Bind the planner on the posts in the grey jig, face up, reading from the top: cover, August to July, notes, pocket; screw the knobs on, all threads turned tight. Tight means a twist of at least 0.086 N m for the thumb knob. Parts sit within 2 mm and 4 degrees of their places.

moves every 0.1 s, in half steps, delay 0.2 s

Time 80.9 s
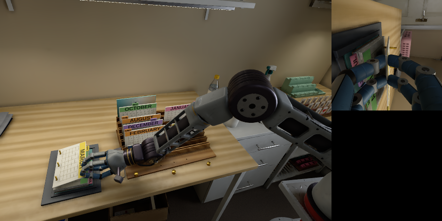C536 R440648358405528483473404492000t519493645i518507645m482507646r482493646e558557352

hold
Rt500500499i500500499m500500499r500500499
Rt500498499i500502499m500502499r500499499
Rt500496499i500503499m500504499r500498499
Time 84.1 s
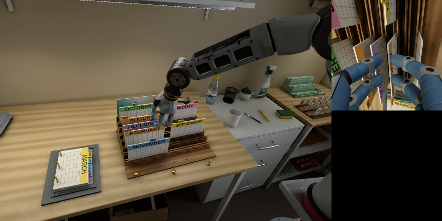C536 R504621401480595524528529408011t519487646i518513646m482514647r482486647e592515352

hold
R500516500
R502530500
R500532500
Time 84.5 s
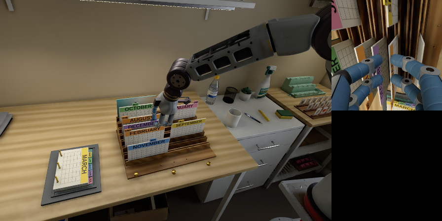C536 R504622401480595524528529408011t519487646i518513646m482514647r482486647e591516353

R500524500502500500500
R500522500
R502520500t500501500i500499500m500498500r500502500
R502512500t500505500i500495500m500494500r500506500
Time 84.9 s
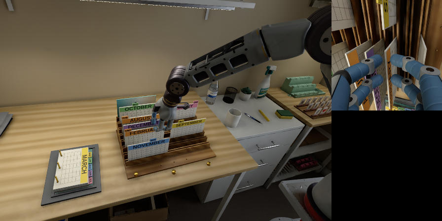C536 R504628401480595525528530409011t519487646i518513646m482514647r482486647e589517353

R500504500
Rt500505500i500495500m500494500r500506500
Rt500505500i500495500m500494500r500506500
Rt500499500i500495500m500499500r500502500
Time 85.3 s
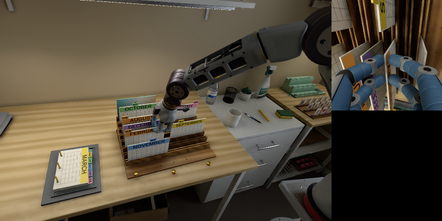C536 R504630401480595525528530409002t519491647i518509647m482509647r482491647e588518354

Rt500511494i500484492m500482491r500517491
Rt500523486i500469479m500467478r500533478
R500498502t500531479i500460468m500458467r500542466
R500482502t500530480i500462470r500541467
R498464500m500460470r500541468
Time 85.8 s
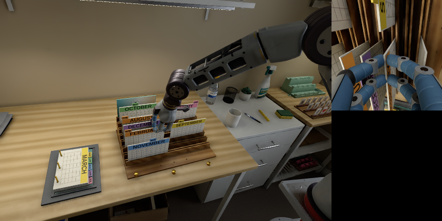C536 R504630401480595525528530409000t519493646i518506646m482506646r482493647e589518354

R498450500t500529481i500463471
R496440500498502502500
R482426499493510509500
R464418496483518515500
